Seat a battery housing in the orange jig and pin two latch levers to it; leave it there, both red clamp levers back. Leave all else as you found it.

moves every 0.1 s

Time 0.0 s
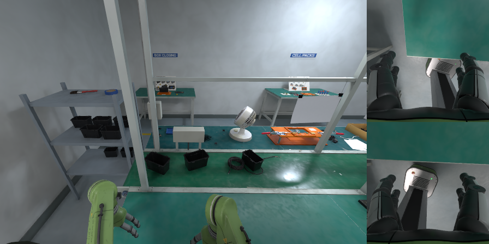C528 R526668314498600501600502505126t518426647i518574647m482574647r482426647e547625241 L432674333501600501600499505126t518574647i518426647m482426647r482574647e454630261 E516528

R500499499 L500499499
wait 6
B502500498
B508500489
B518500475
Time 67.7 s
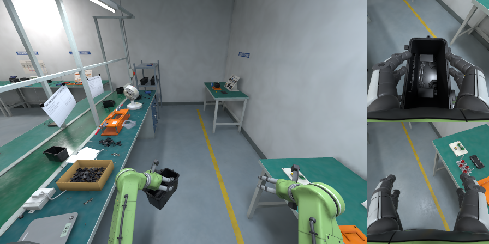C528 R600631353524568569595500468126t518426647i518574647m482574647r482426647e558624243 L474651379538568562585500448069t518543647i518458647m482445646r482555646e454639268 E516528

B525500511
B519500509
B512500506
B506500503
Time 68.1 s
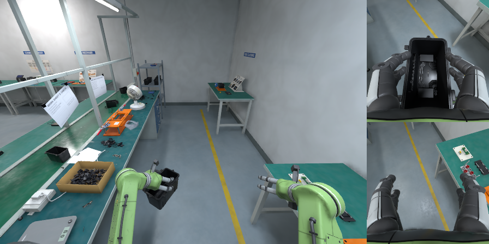C528 R600632352524568569595500468126t518426647i518574647m482574647r482426647e559624244 L475651379538568562585500448069t518543647i518458647m482445646r482555646e455639268 E516528

B503499501
B506498502
B511498505
B518497508
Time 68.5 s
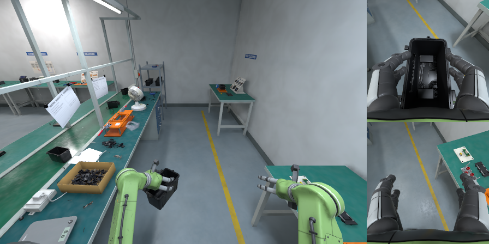C528 R601631354524568570595500468126t518426647i518574647m482574647r482426647e559624247 L475650381538568563585500448069t518543647i518458647m482445646r482555646e455639271 E516528

L501502503 B524495510
B530494513
B535494515
B540493517
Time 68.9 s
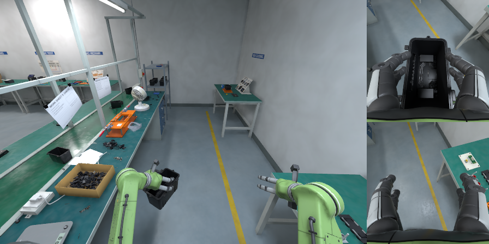C528 R600631354524568569595500468126t518426647i518574647m482574647r482426647e558624244 L475651380538568562585500448069t518543647i518458647m482445646r482555646e454639269 E516528

B544492519
B547491521
B551491522
B555490524
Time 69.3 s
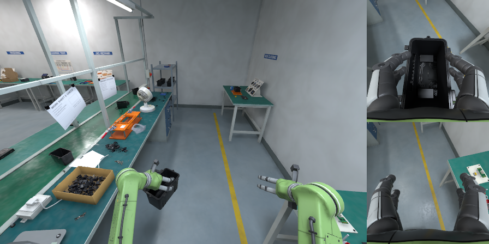C528 R601631354524568570595500468126t518426647i518574647m482574647r482426647e558624244 L475651380538568562585500448069t518543647i518458647m482445646r482555646e454639269 E516528

B557490525
B559490526
B560490526
B561489527
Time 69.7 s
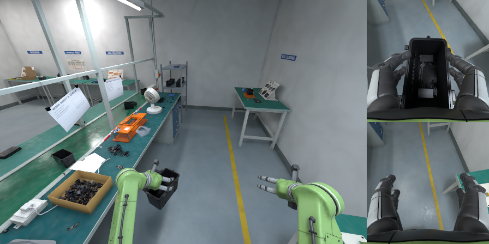C528 R600631353524568569595500468126t518426647i518574647m482574647r482426647e558624243 L475651380538568562585500448069t518543647i518458647m482445646r482555646e454639268 E516528

B561489527
B560490526
B559490525
B557490525
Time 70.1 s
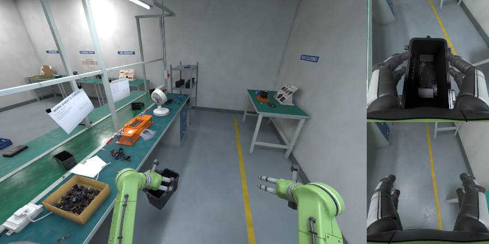C528 R600631353524568569595500468126t518426647i518574647m482574647r482426647e557624243 L475651380538568562585500448069t518543647i518458647m482445646r482555646e454639268 E516528

B555490525
B552491523
B549491521
B545492519
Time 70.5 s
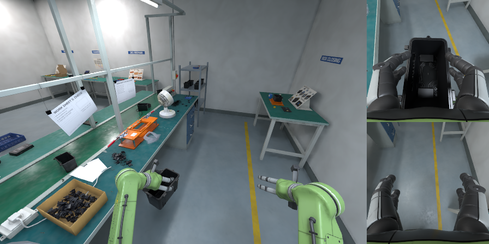C528 R600631353524568569595500468126t518426647i518574647m482574647r482426647e558624243 L475651380538568562585500448069t518543647i518458647m482445646r482555646e454639268 E516528

B540493518
B535493516
B530494513
B525495511
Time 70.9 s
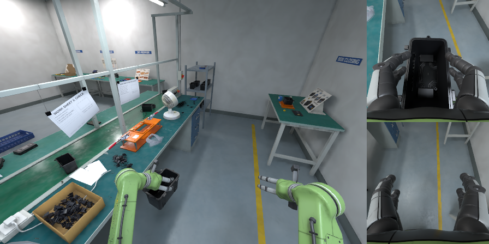C528 R600631353524568569595500468126t518426647i518574647m482574647r482426647e558624244 L474651379538568562585500448069t518543647i518458647m482445646r482555646e454639268 E516528

B520497508
B514497506
B507498503
B503499503
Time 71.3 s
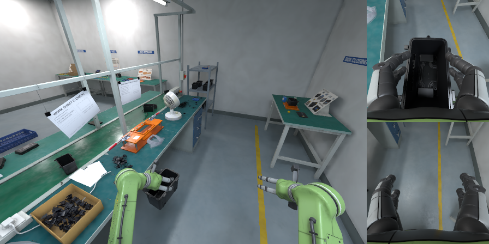C528 R600632353524568569595500468126t518426647i518574647m482574647r482426647e559624245 L474651379538568562585500448069t518543647i518458647m482445646r482555646e454639269 E516528

B506496506
B513491514
B520485523
B527480530
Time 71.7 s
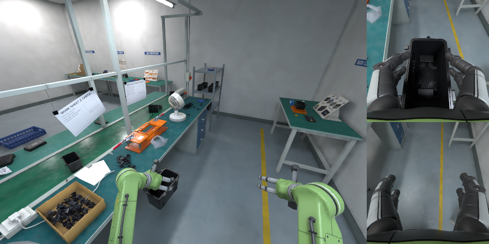C528 R601631354524568570595499468126t518426647i518574647m482574647r482426647e559624246 L475651381539568562585500448069t518543647i518458647m482445646r482555646e455639271 E516528

B535476537
B541472543
B545469549
B549466554
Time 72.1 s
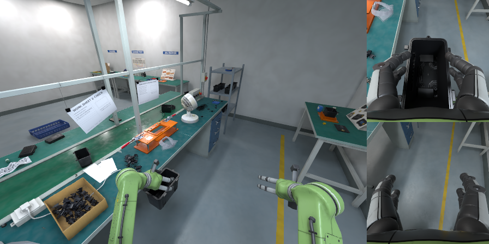C528 R600631354524568569595500468126t518426647i518574647m482574647r482426647e557624244 L475651380538568562585500448069t518543647i518458647m482445646r482555646e453639270 E516528

B553465557
B556463560
B558462562
B559461563
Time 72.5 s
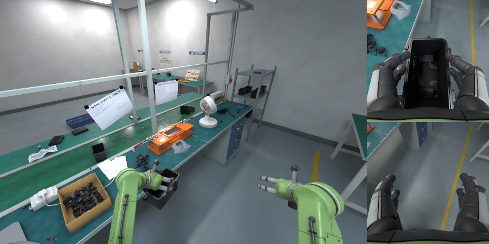C528 R600631354524568569595500468126t518426647i518574647m482574647r482426647e556624243 L475651380538568562585500448069t518543647i518458647m482445646r482555646e453639269 E516528

B559461562
B557462560
B554464558
B550466555
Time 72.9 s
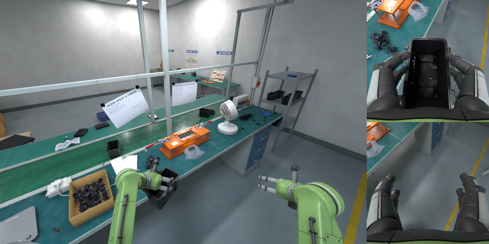C528 R600632353524568569595500468126t518426647i518574647m482574647r482426647e556624243 L474651380538568562585500448069t518543647i518458647m482445646r482555646e452639269 E516528

B546469550
B541472544
B536476538
B529480531
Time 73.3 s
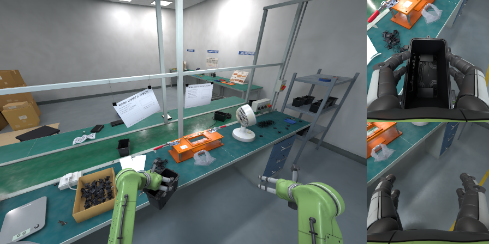C528 R600632353524568569595500468126t518426647i518574647m482574647r482426647e558624246 L474651380538568562585500448069t518543647i518458647m482445646r482555646e454639269 E516528

B522484524
B515489517
B507495509
B502497504
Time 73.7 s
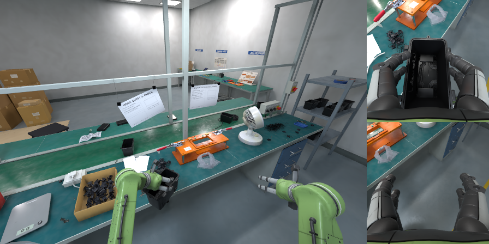C528 R600632352524568569595500468126t518426647i518574647m482574647r482426647e558624245 L474651379538568562585500448069t518543647i518458647m482445646r482555646e454639269 E516528

B503493504
B507487509
B510480515
B513474520
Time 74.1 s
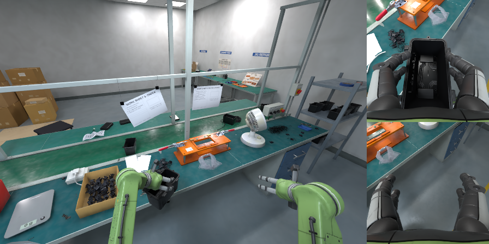C528 R601631353524568569595499468126t518426647i518574647m482574647r482426647e559624246 L476651380539568562585500448069t518543647i518458647m482445646r482555646e455639271 E516528

B517468524
B520462529
B523457533
B525453536
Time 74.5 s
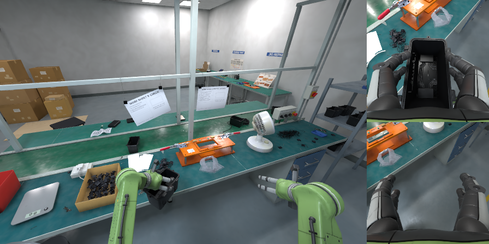C528 R601631354524568569595500468126t518426647i518574647m482574647r482426647e557624245 L475651380538568562585500448069t518543647i518458647m482445646r482555646e453639271 E516528

B528449539
B530446542
B532443545
B533440547
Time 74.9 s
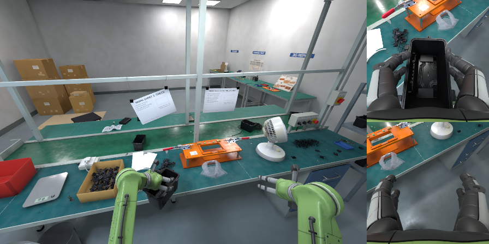C528 R601631354524568569595500468126t518426647i518574647m482574647r482426647e556624245 L475651380538568562585500448069t518543647i518458647m482445646r482555646e452639271 E516528

B534438548
B534437549
B535437549
B535437549
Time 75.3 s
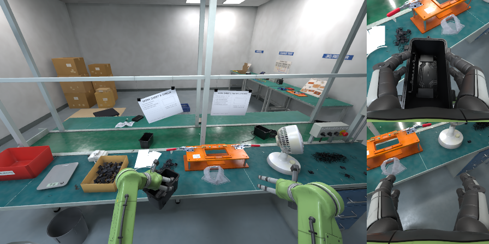C528 R600631354524568569595500468126t518426647i518574647m482574647r482426647e556624245 L475651380538568562585500448069t518543647i518458647m482445646r482555646e452639271 E516528

B534438548
B533440547
B532442545
B530445542
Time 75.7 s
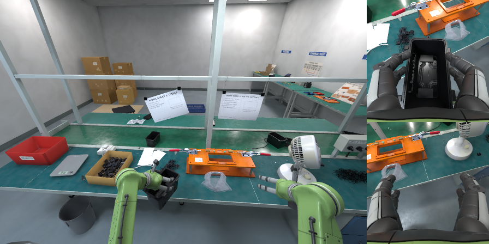C528 R600631353524568569595500468126t518426647i518574647m482574647r482426647e555624245 L475651380538568562585500448069t518543647i518458647m482445646r482555646e452639270 E516528

B528448540
B526453537
B523457533
B520462529
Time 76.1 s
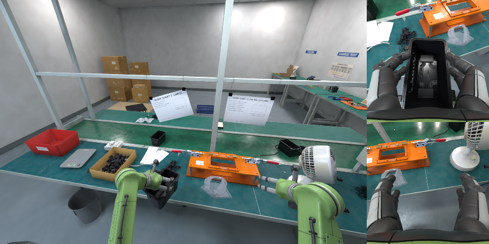C528 R600632353524568569595500468126t518426647i518574647m482574647r482426647e556624245 L474651380538568562585500448069t518543647i518458647m482445646r482555646e452639270 E516528

B517468525
B514474520
B510479515
B507486511
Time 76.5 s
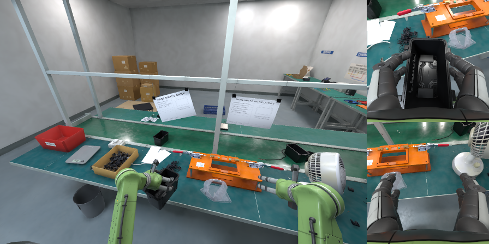C528 R600632353524568569595500468126t518426647i518574647m482574647r482426647e557624245 L474651380538568562585500448069t518543647i518458647m482445646r482555646e453639270 E516528

B504493506
hold
hold
hold
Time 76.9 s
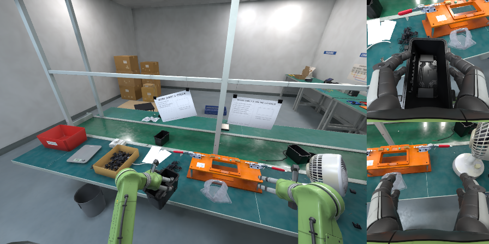C528 R600631353524568569595500468126t518426647i518574647m482574647r482426647e559624246 L475651380538568562585500448069t518543647i518458647m482445646r482555646e455639270 E516528

hold
hold
hold
hold
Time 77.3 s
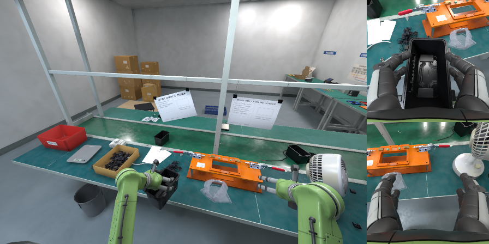C528 R600631353524568569595500468126t518426647i518574647m482574647r482426647e559624246 L475651380538568562585500448069t518543647i518458647m482445646r482555646e455639270 E516528

hold
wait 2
L500499499
hold
hold
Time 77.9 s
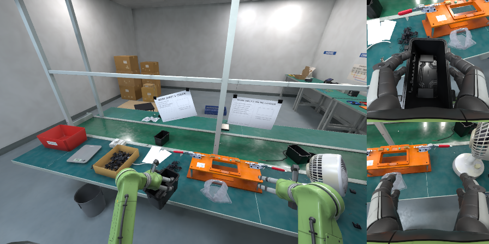C528 R600631353524568569595500468126t518426647i518574647m482574647r482426647e559624246 L475651380538568562585500448069t518543647i518458647m482445646r482555646e455639270 E516528

hold
hold
hold
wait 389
R499500497500496500500t500504500i500496500m500496500r500504500e502503499 L511495493500507500500
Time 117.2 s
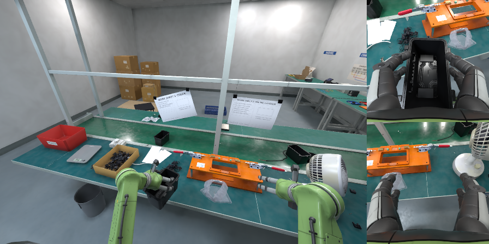C528 R600631353523568570595500469126t518426647i518574647m482574647r482426647e559624246 L475651380539568562585500447069t518543647i518458647m482445646r482555646e455639270 E516528

R497501495501491500500t500509500i500491500m500491500r500509500e503508499 L523490488500515500500e500498502
R496502492501487500500t500512500i500489500m500489500r500511500e504507496 L531487489500520500500
R495503491501484500500t500510500i500489500m500489500r500511500e504504495 L536485491500523500500
R495504492501483501500t500507500i500489500m500489500r500511500 L538486484500524501500
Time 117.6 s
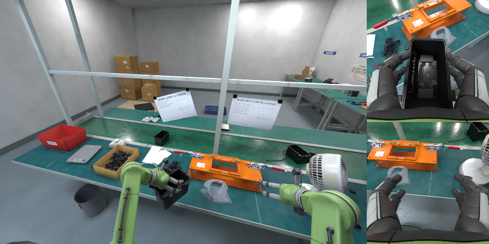C528 R598633351509567574599500489104t518440647i518560647m482560647r482440647e560626244 L490646375555568548565500424069t518543647i518458647m482445646r482555646e455636274 E516528

R495504492501482501500t500505500i500489500m500489500r500511500 L538487476500524501500
R495503491501482500500t500505500i500489500m500489500r500511500 L539487472499525500500
R494502491501482500500t500506500i500489499m500489499r500511499 L539486472499525500500
R494503491501483501500t500507500i500489495m500489495r500511495 L539488474499525500500
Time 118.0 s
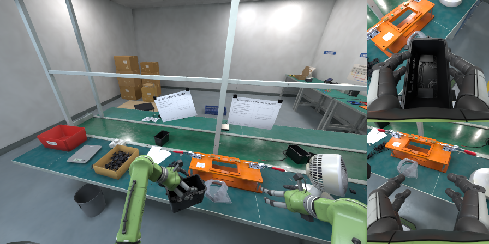C528 R595634347488566574599500515082t518447647i518546646m482546646r482454646e562627243 L507640363568569525534501406069t518543647i518458647m482445646r482555646e458632278 E516528

R495503492501483501500t500508500i500488489m500488489r500512489 L540489475499525500500
R495503492500482500500t500509498i500488485m500488485r500512485 L540490477500524500500e512491518
R494503492500482500500t500509494i500489489m500489489r500511489 L540490478500524500500
R495503492501483501500t500509491i500490495m500490495r500510495 L540491478499525500500
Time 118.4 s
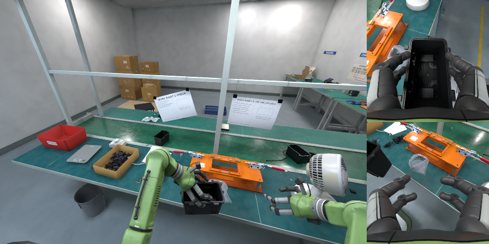C528 R592636344469565569591500540055t518459643i518530631m482530631r482470631e566625245 L524636353572570499498500400069t518543647i518458647m482445646r482555646e462627285 E516528

R495502493501485501500t500509488i500497498m500497498r500503498 L539491479499524500500
R496501494501488500500t500511489i500496499m500496499r500504499 L532493482500519500500
R497501495500491500500t500509494 L523494486500514500500
Rt500508497i500498500m500498500r500502500 L512496492500508499500
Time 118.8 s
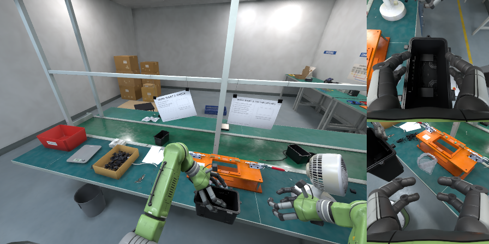C528 R590637342458564564584500555037t518472631i518525630m482525630r482475630e568623247 L537634345569570480472500404069t518543647i518458647m482445646r482555646e469621291 E516528

R498499499500499500500t500499501i500494498m500494498r500506498
Rt500502499i500499500m500499500r500501500
Rt500502500i500501501m500501501 L498499499500500500500
Rr500498501
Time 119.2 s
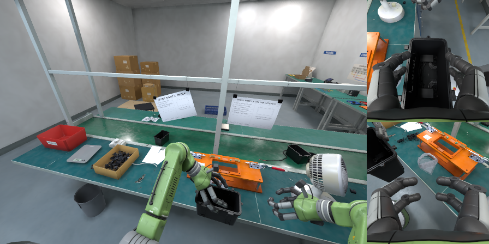C528 R590636342458564564584500555033t518475631i518524631m482524631r482476630e569623247 L537634345569569479471500404069t518543647i518458647m482445646r482555646e470621292 E516528

Rt500501500
hold
hold
R498500499
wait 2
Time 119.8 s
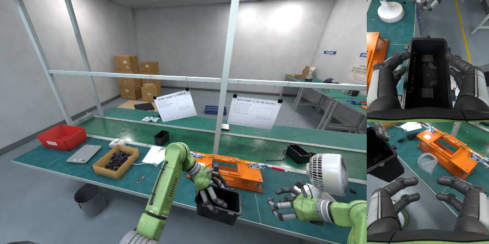C528 R590637342458564564584500555033t518475631i518524631m482524631r482476630e569623247 L537634345569569479471500404069t518543647i518458647m482445646r482555646e469621292 E516528

hold
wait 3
B501500500
B505499500
B512498501
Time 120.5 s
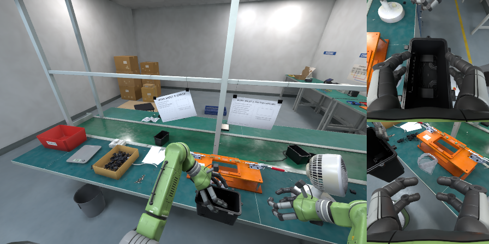C528 R590636342458564564584500555033t518475631i518524631m482524631r482476630e569623247 L538634346569569479471500404069t518543647i518458647m482445646r482555646e470621292 E516528

B520497501
B528495501
B534494502
B540493502
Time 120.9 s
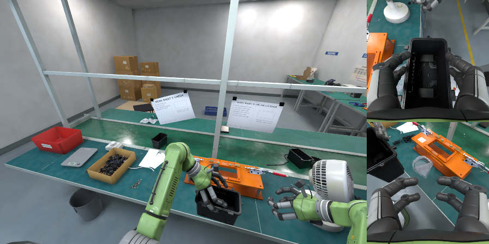C528 R590637342458564564584500555033t518475631i518524631m482524631r482476630e568623246 L538634346569569479471500404069t518543647i518458647m482445646r482555646e469621290 E516528

B545492502
B549492502
B552491503
B555491503
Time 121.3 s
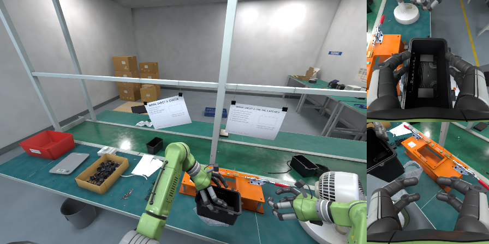C528 R590637342458564564584500555033t518475631i518524631m482524631r482476630e568623245 L538634346569569479471500404069t518543647i518458647m482445646r482555646e468621289 E516528

B557490503
B557490503
B556490503
B555491503
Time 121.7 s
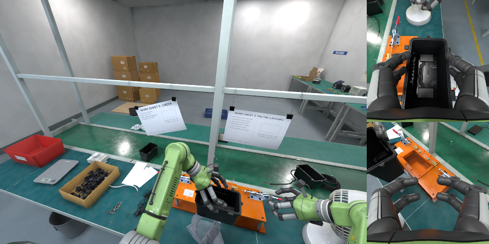C528 R590637342458564564584500555033t518475631i518524631m482524631r482476630e567623244 L537634345569569479471500404069t518543647i518458647m482445646r482555646e468621288 E516528

B552491503
B549492502
B544493502
B539493502
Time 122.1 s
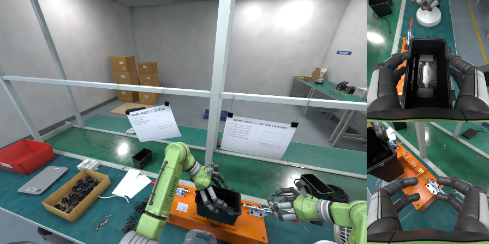C528 R590637341458564564584500555033t518475631i518524631m482524631r482476630e567623244 L537634345569569479471500404069t518543647i518458647m482445646r482555646e468621289 E516528

B533494502
B527495501
B519497501
B512498501
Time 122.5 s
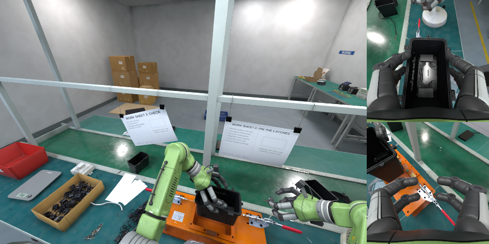C528 R590637341458564564584500555033t518475631i518524631m482524631r482476630e568623245 L537634344569569479471500404069t518543647i518458647m482445646r482555646e468621290 E516528

hold
hold
hold
hold
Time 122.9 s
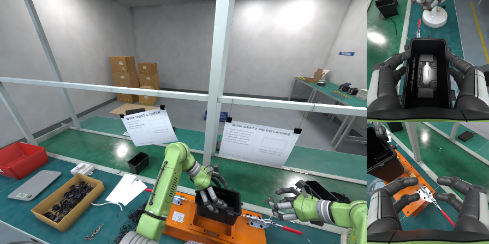C528 R590636342458564564584500555033t518475631i518524631m482524631r482476630e569623247 L537634345569569479471500404069t518543647i518458647m482445646r482555646e470621292 E516528

hold
hold
hold
hold
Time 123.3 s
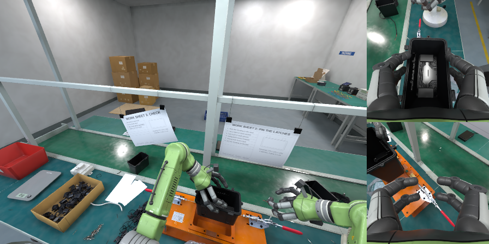C528 R590637342458564564584500555033t518475631i518524631m482524631r482476630e569623247 L537634345569569479471500404069t518543647i518458647m482445646r482555646e469621291 E516528

hold
hold
hold
hold
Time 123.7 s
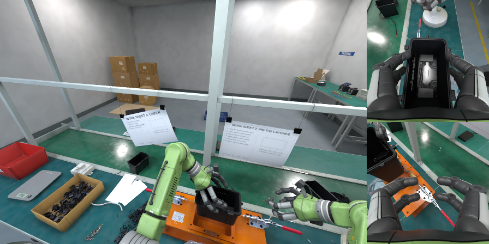C528 R590637342458564564584500555033t518475631i518524631m482524631r482476630e569623247 L537634345569569479471500404069t518543647i518458647m482445646r482555646e469621292 E516528

hold
hold
L499499499
hold
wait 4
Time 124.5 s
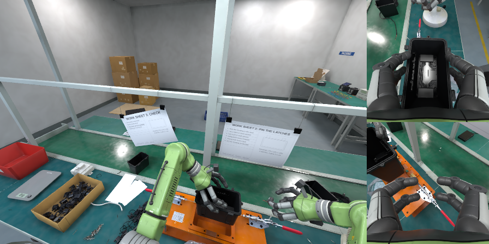C528 R590637342458564564584500555033t518475631i518524631m482524631r482476630e569623247 L537634345569569479471500404069t518543647i518458647m482445646r482555646e469621292 E516528

hold
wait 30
R500502498e499496498 L499510498
R500504496e498498497 L498520497e499504498
R500504495 L498522497
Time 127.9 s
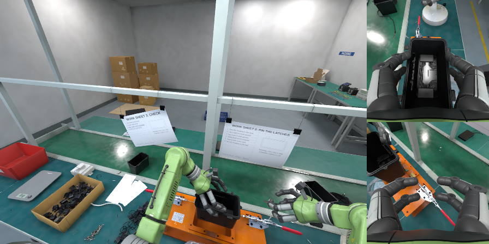C528 R590638341458564564584500555033t518475631i518524631m482524631r482476630e568623246 L537639345569569479471499404069t518543647i518458647m482445646r482555646e469623290 E516528

R500504495 L498519498
R500502497 L498511498
hold
hold
hold
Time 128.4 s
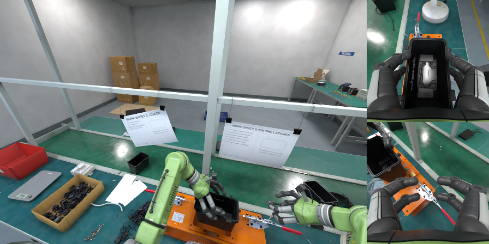C528 R590640340458564564584500555033t518475631i518524631m482524631r482476630e568624246 L537645345569569479471500404069t518543647i518458647m482445646r482555646e468626289 E516528

hold
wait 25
L496509500
L494519501499500499500
L495520501498500500500
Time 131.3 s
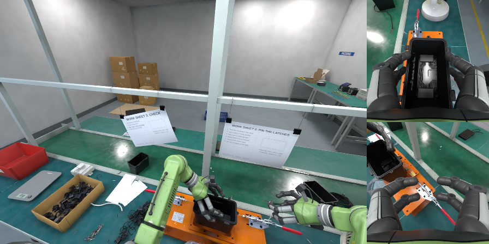C528 R590640340458564564584500555033t518475631i518524631m482524631r482476630e568624246 L536650345569569478471499404069t518543647i518458647m482445646r482555646e468627288 E516528

L498515502497500501500
L500509503495500501500
L500505503494500502500
L500503504495500502500
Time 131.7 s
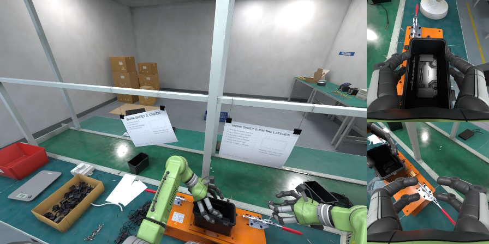C528 R590640340458564564584500555033t518475631i518524631m482524631r482476630e568624245 L536654346568569473471491405069t518543647i518458647m482445646r482555646e468627291 E516528

L501502503496499501500
L500501503
L500500502499500501500
L500501501500500500500
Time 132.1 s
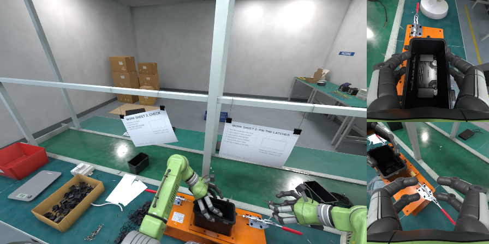C528 R590640340458564564584500555033t518475631i518524631m482524631r482476630e568624245 L536655348567568471472487405069t518543647i518458647m482445646r482555646e469626294 E516528

L499502500501500499500
L498504498503500499500
L498505497504500499500
L498506496504500499500
